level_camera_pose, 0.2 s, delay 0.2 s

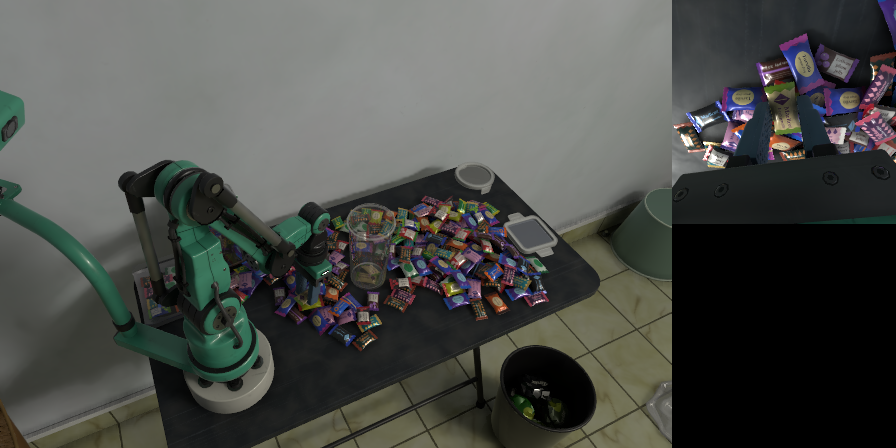R -59 749 547, -11 99 -9, -66 0 75, 23. Camera 795, -1 72 69, 100 1 0
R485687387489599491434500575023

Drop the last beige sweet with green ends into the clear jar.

R491667390493600494434500575016
